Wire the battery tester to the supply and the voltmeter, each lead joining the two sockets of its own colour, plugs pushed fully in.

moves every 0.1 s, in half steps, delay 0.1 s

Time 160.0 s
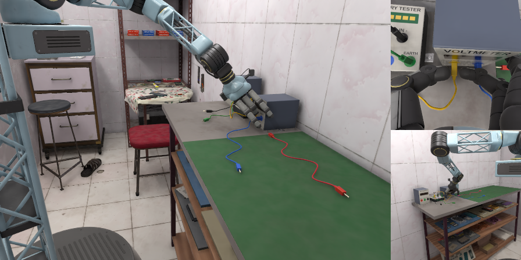C522 R561585514561579511525495403017t500478658i530600673m500518660r470600673e439475569

R462434461499494504500t500501500i500517488r500514491
R454442435496488512500i500512491r500511492
R463462417490476523500r500508493e554460468
R470480410486464532500i500504497r500505496e579478455
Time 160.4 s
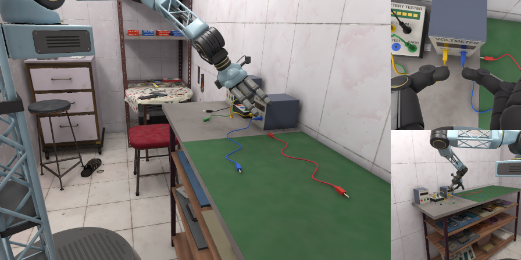C522 R553571504556582513532494405020t500477658i530622659m500520660r470621660e439464568

R477494405484460535500i500501499e589490449
R478496406481460536500r500502499e584504448
R478502406478460533500e571520456
R480504407474460531500i500501499e558530463
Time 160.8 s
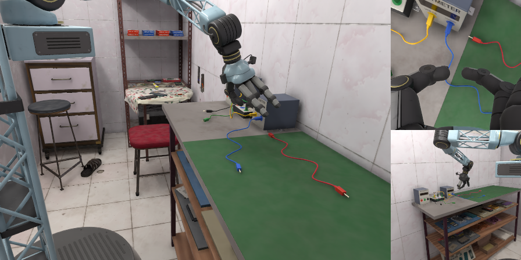C522 R547570484530594514559493420019t500477658i530624658m500520660r470624657e456462559

R480506407473460530500r500501499e548542469
R481508408470460527500e539550474
R483510410468460523500e524560485
R483512410466460519500e514564491
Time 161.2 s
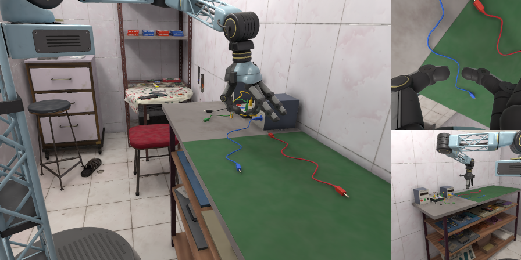C522 R543571464509600499582492443019t500477658i530625657m500520660r470623658e466470552

R480514410464460518500e501574498
R483512412462460514500e493574502
R482520411462460511500e486580505
R481522413462460507500e476592509
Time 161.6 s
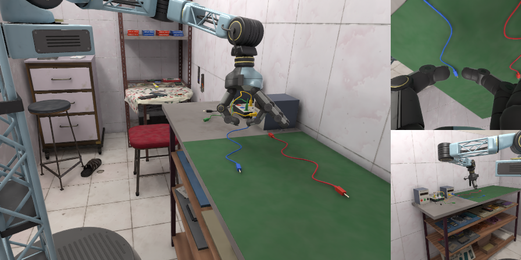C522 R539575443502597474596491473019t500477658i530625657m500520660r470623658e468484551

R484524418463464502500
R485532424467468500500
R489538442477480500500
R492538461488490499500e492552491
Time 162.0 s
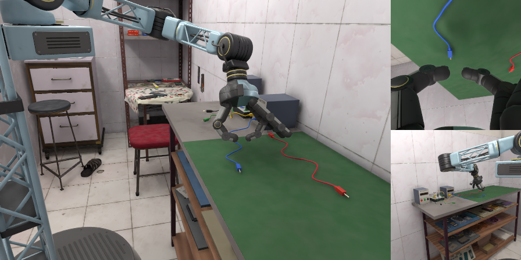C522 R536581425509588453600491501019t500477658i530625657m500520660r470623658e464502551

R497530480
R498520493
R500510500
hold
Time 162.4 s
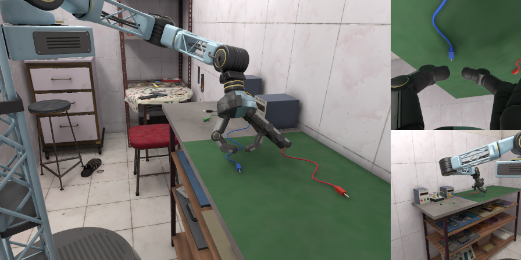C522 R535586422510586451599490504019t500477658i530625657m500520660r470623658e463509550

hold
hold
Re503486502
R498500499e516452502
Re524428501
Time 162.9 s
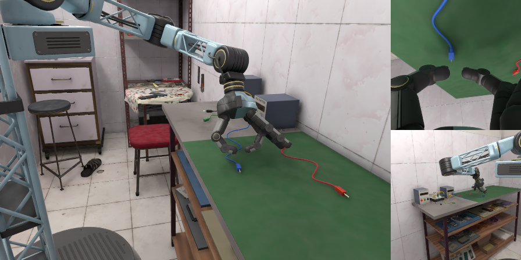C522 R536586422511586451599490504019t500477658i530625657m500520660r470623658e463508550

Re527418498
Re526424492
Re526422489
Re526422485
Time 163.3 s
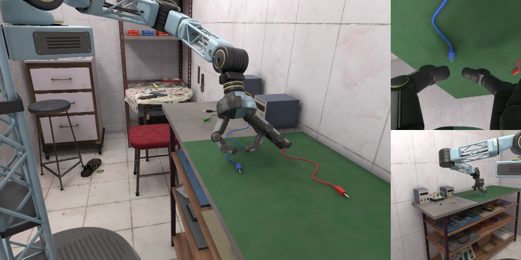C522 R536586422511586451599490504019t500477658i530625657m500520660r470623658e469492549

R498500499
hold
R497500500499500502500
R500500500
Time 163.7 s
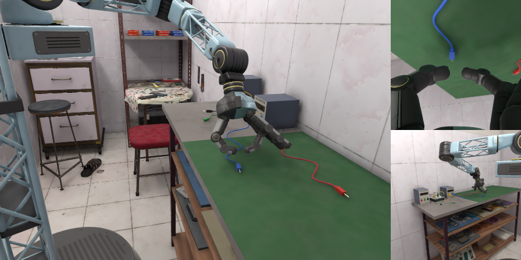C522 R535587421511586451599490504019t500477658i530625657m500520660r470623658e472482547

hold
hold
hold
hold
R498500499
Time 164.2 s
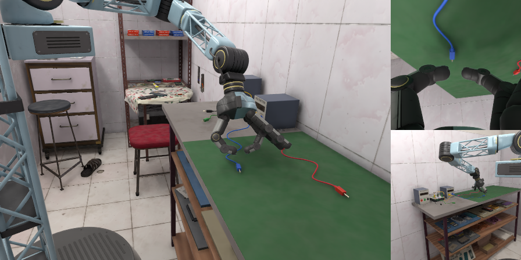C522 R535587421510586450599490504019t500477658i530625657m500520660r470623658e472483547

hold
hold
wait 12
R499510502t500499500m500501500
R499522502500498500500
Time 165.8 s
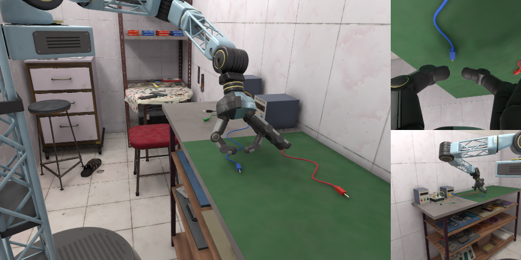C522 R535587421510586450599490504019t500477658i530625657m500520660r470623658e472483547

R500532503500494500500
R499538504498494499500m500501500e497522500
R500534503498496499500e497524500
R500528503e498522499
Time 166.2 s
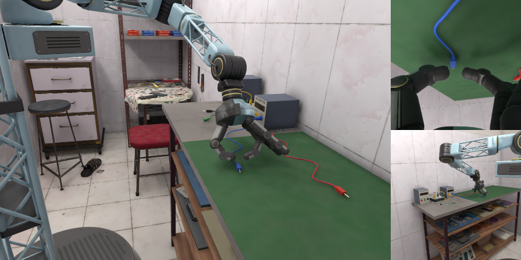C522 R535593422512586450599490506021t500477658i530625657m500521660r470623658e472486547

R500518500e500516497
R498510499
hold
R500504500t500499501
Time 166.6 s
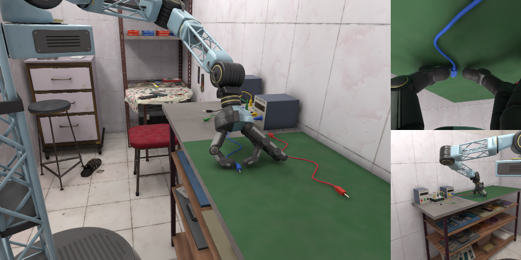C522 R535597422512586450599490507021t500477657i530625657m500522660r470623658e472489547

hold
Rt500498502
Rt500500502m500498500
R501504498t500504502m500495500
R502504497501500498500t500504501m500495500
R502506497m500495500
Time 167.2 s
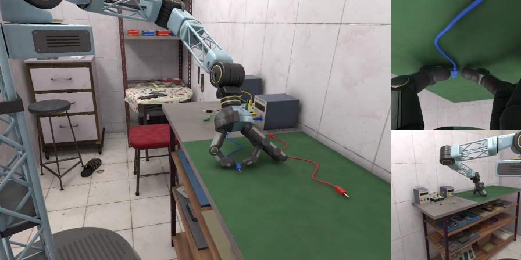C522 R535597422512586450599490507016t500479657i530625657m500519660r470623658e472489547

Rt500503501m500495500
R501506498m500495499
Rt500502501m500494499
Rt500499500i500499501m500496497r500501499
R503502500t500504498i500494505m500488493r500498502
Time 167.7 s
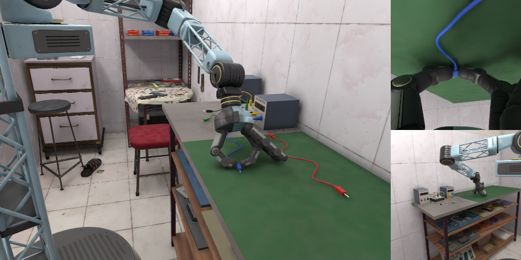C522 R535597422512586451599490507007t500483657i530625657m500514661r470623658e473489546

R501492498t500509495i500493506m500482488r500494505
R500480500t500511494i500492506m500481488r500491507
R500472500t500511495i500492506m500483491r500491507
R500468500t500508497i500492506m500488495r500493505
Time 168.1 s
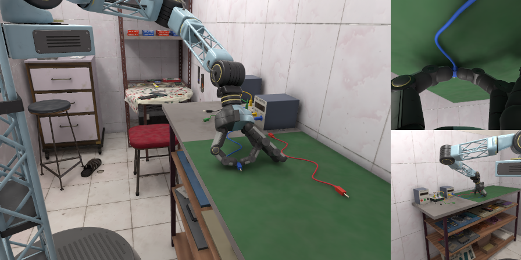C522 R535596421513586451599490507005t500483656i530619662m500511659r470618663e473487546

R500468500t500505498i500492505m500492496r500496502e496484505
R500468500i500492505m500492496e495484506
R498470499i500492505e498484503
R498474499i500492505e496484505
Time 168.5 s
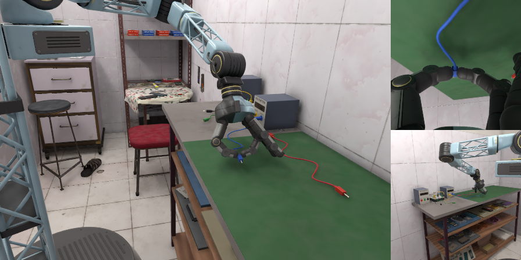C522 R535589422513586451599489507005t500483657i530608669m500511660r470604673e472483547

R500486500i500492505
hold
hold
hold
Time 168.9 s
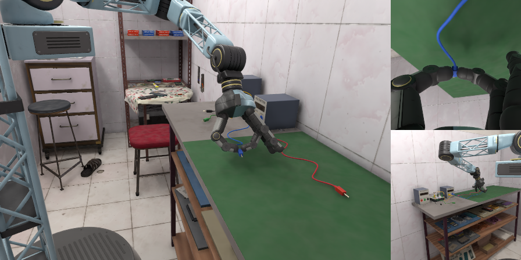C522 R535585422513586451599489507005t500483657i530599675m500512660r470602674e472481548

R501490506
R502478514502502501500
R507466538507508500500e488470513
R511462561514516501500
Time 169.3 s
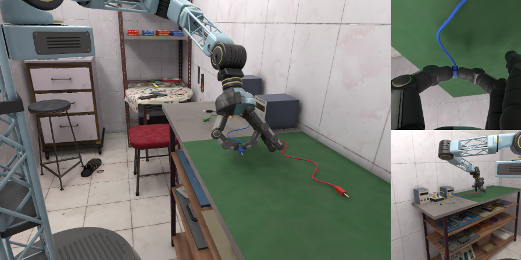C522 R535583423512586451599490507005t500483657i530598675m500512660r470602674e471479548

R516462582523526500500t500506497m500491495e492442504
R518466589531536498500e503436492
R518468589538540496500t500507496m500489494e510430483
R517472590538542493500t500509495m500487492
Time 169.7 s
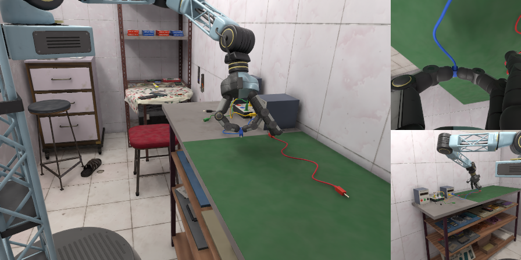C522 R538575440505593464599490487005t500483657i530598676m500512660r470602674e469468550

R516476592537542490500t500510494m500485491
R517476593537542488500t500511494m500483490e498430486
R517478590536542485500t500512493m500481489e489434492
R516478592534542481500e480436497
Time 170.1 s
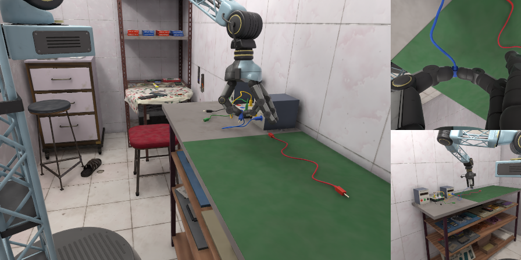C522 R541569460504599488589491455005t500483657i530598676m500511660r470602674e469453547

R515478594532540477500t500513492m500480488e471442506
R516480592531540476500e463446512
R516482592528542473500e454454518
R516484592524542471500e442462527
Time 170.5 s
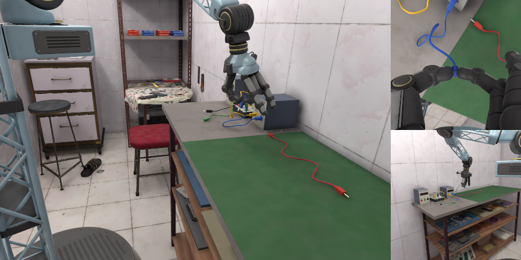C522 R545565481519598509569493428005t500484657i530598676m500511660r470602674e462440549

R515482594523540470500e432474537
R515484594520540467500e421488545
R517484593516540465500e408504556
R515486594514542465500e395524563
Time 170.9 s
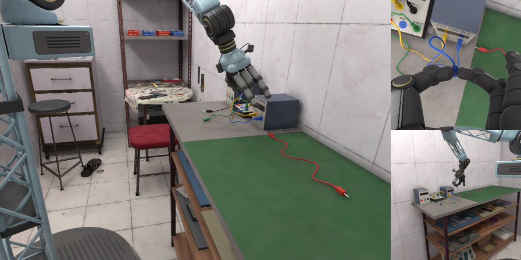C522 R549561501543589515542495409005t500484657i530598676m500511660r470602674e448434556

R515488594509542464500e383546569
R516490595506540462500e371566571
R515492596503540460500e368586566
R517494598502542461500e368604558
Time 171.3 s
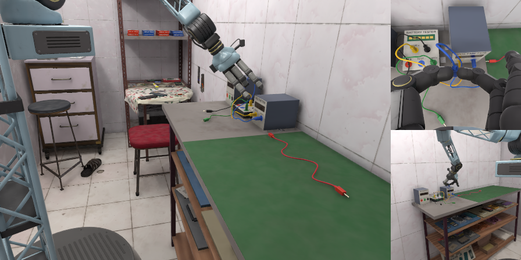C522 R552558522567574505511497401005t500484657i530598676m500511660r470602674e424441569

R515498599499538464500e382616547
R515504596496532469500e409608531
R513512580496520479500
R511520558497510488500
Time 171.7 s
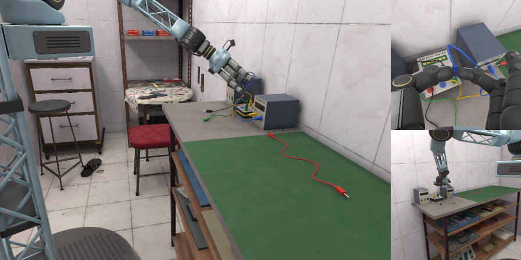C522 R555557542582555484482498402005t500484657i530598676m500511660r470602674e401461577

R508522529t500512493m500482490r500506496
R504522511500500497500t500509495i500499500m500487494r500505497
Rt500506498m500489495
R500504500i500499500r500505497
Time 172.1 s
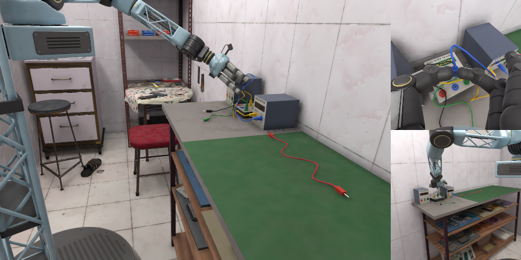C522 R557561550584551479477498403005t500484657i530597676m500512660r470602674e400468578

Ri500498501m500489494
Rr500503498
hold
R497500500
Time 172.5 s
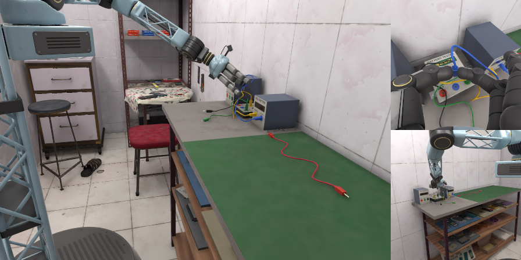C522 R557562550584550480477498403005t500483658i530595676m500511661r470606672e399469578

R489500502
R478502503
R458506506
R447518507
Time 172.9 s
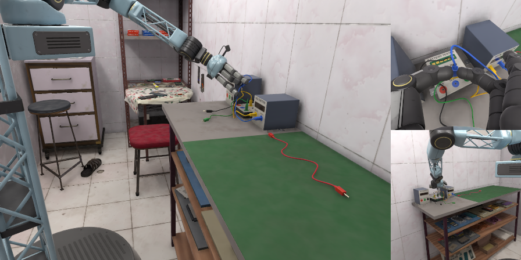C522 R553562550584550480478498403005t500483658i530595677m500511661r470605672e397469579

R450546507498500499500
R469570502
R502570494m500488493r500503498
R531552488m500489494
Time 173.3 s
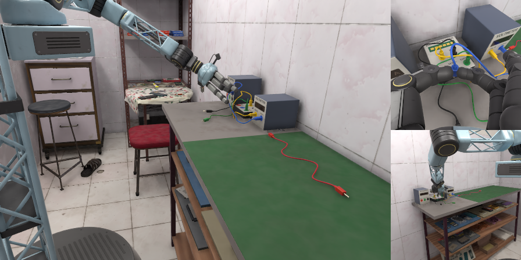C522 R544573551584550479477498403005t500483658i530595677m500511661r470605672e387478579

R544528485m500488493
R542510487e534528495
R534502491e525520496
R532502491m500489494e525518496
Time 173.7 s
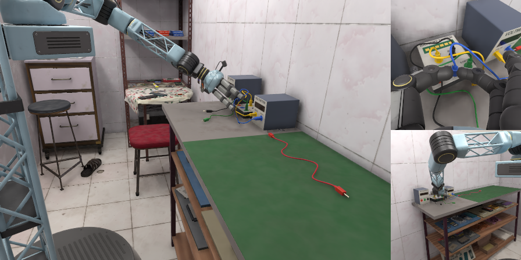C522 R552579549584550479477498403005t500483658i530595677m500511660r470605672e394486579

R529504492e527510498
R516504495e514508498
R503498500e503502500
Re500500500
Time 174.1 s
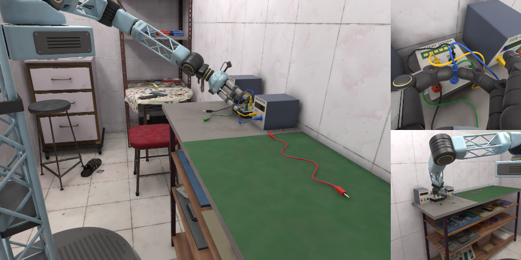C522 R556579548584550479477498403005t500483658i530595677m500511661r470605672e398488578

hold
hold
hold
R500506500
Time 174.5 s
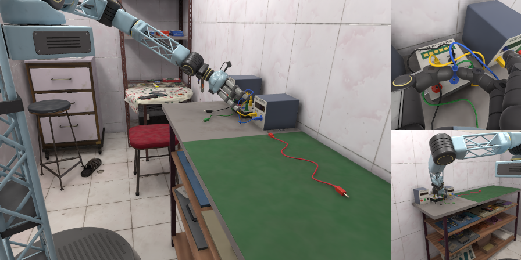C522 R556579548584550479477498403005t500483658i530595677m500511661r470605672e398488578

R500514500501498498500
R498518499
R498516499
R500512500
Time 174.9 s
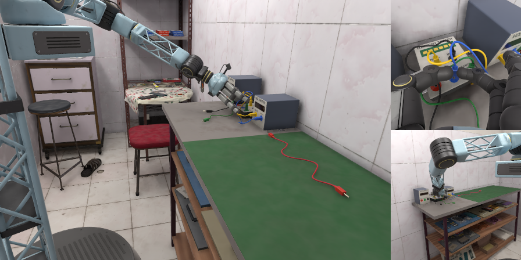C522 R556582547585550480478498402005t500483658i530595677m500511661r470606672e397492578

R502510501
hold
Rt500508496m500487493
Rt500509495m500485491
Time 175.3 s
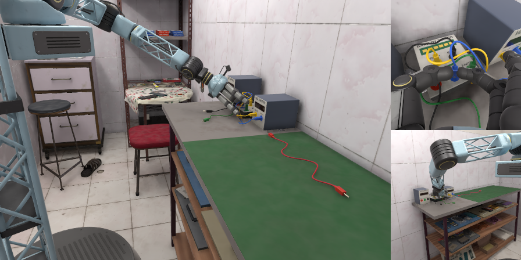C522 R556583548585549480478498402005t500483658i530595677m500511660r470606672e397494578

Rt500511494m500483489
Rt500512493m500480487
R500504500t500513492m500478486
R500506500
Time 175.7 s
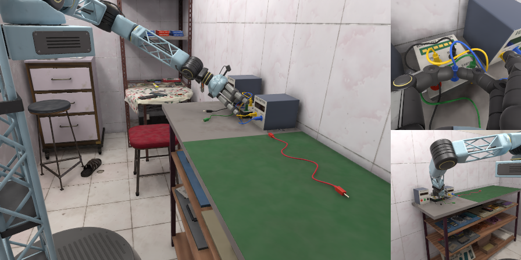C522 R556583548585549480478498402004t500484658i530595677m500511660r470606672e397494578

R500506500
hold
hold
hold
R503506500
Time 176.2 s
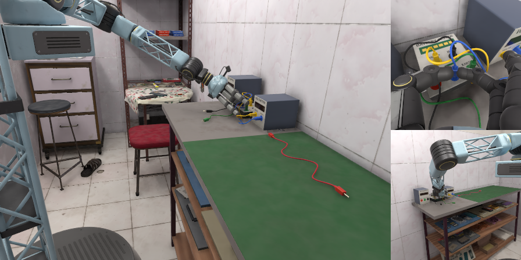C522 R556584548585549480478498402004t500484657i530595677m500511660r470606672e397495578

R503512500
R506512499
R506512499
R501514498
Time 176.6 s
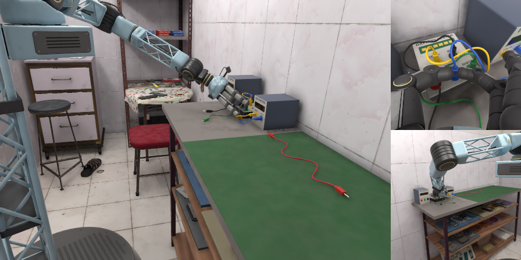C522 R557585548585549480478498402004t500484657i530595677m500512660r470606672e398495577

R498514499
R502514497
R507512498
R504512498
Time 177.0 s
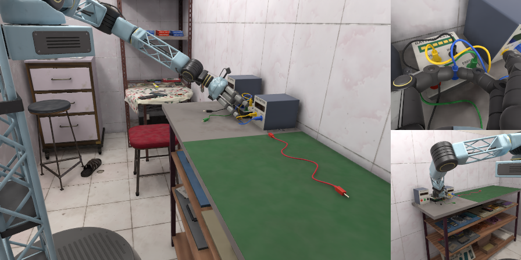C522 R557586547585549480478498402004t500484657i530595677m500512660r470606672e398497577

R502514501
R502516501
R506518499
hold
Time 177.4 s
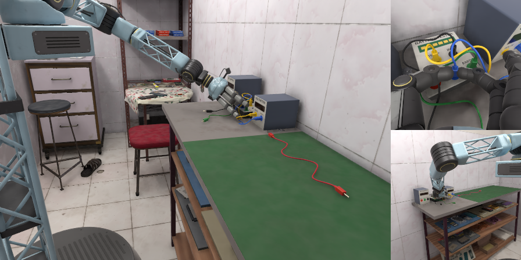C522 R556586547585549480478499402004t500484657i530595677m500512660r470606672e398497577

hold
hold
R503508500i500500499r500503498
R499500502t500508496i500508496m500485491r500505496
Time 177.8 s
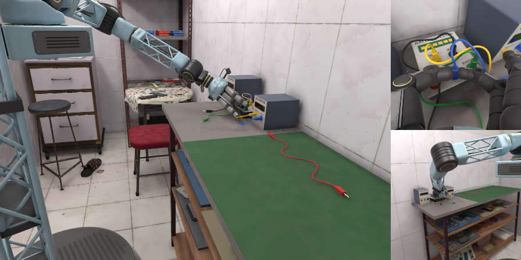C522 R557586547585549480478499402005t500484657i530595677m500512660r470606672e398497577

R494496501t500499499i500520488m500499497r500509493
R489490502t500493501i500522486m500509500r500517487
R483470502t500492501i500519486m500511500r500517487
R480444503i500512491
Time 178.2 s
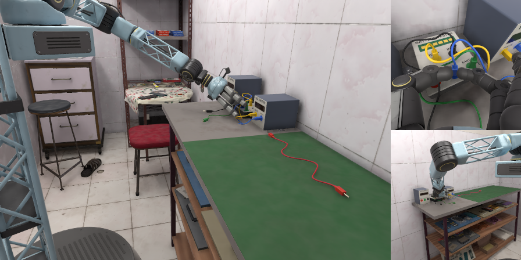C522 R555585548585550480478498402007t500482657i530611667m500513659r470610669e396496578

R484416501t500497500r500505496
R490400493502502501500t500499500i500504497m500501500r500503497
R500410467501506508500
R509436442502512514500
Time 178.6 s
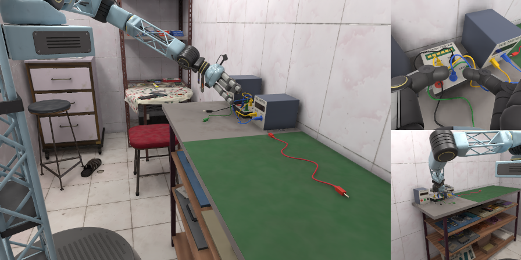C522 R552569548585550481478499402023t500476657i530623658m500522660r470623659e392481579

R512466441504514515500
R508486459504512515500
R504496471504510515500
R505496474504512515500
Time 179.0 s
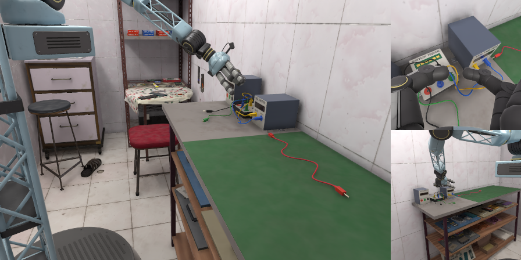C522 R554560537577558475470498404023t500476658i530624657m500522660r470624657e407454576

R506498472505512516500e605374431
R505494474505510516500e606380419
R506494472506512515500e605392411
R506494472508512516500e603404403
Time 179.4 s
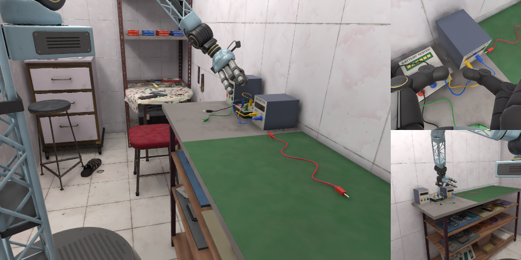C522 R555559531568567471463497407023t500476658i530624657m500522660r470625657e427429563

R506496472507512518500e596418399
R504494471507512518500e589430399
R504494471508512516500
R506496469510514517500
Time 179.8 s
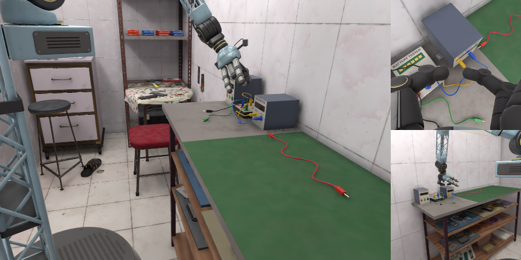C522 R556558526557576468455496411023t500476658i530624657m500522660r470625657e447412544

R506496469510514520500
R507494468511514518500
R506494465511514518500
R504496465511514518500
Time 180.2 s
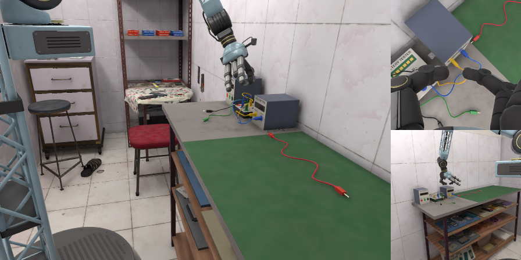C522 R557556519544584468446496416023t500476658i530624657m500522660r470625657e462403524

R508496463513514520500
R509498462514516521500
R507500460516516519500
R509500462516518519500
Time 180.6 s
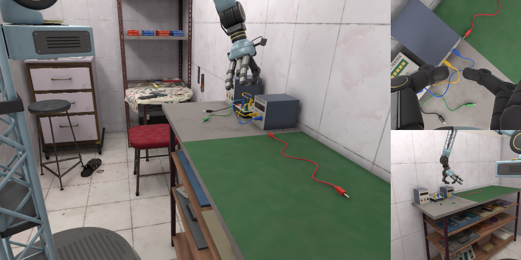C522 R558555511528591471438495422023t500476658i530624657m500522660r470625657e473399504

R510502457517518520500
R512504454519518522500
R512506451520520520500
R513512452522522521500e541526406
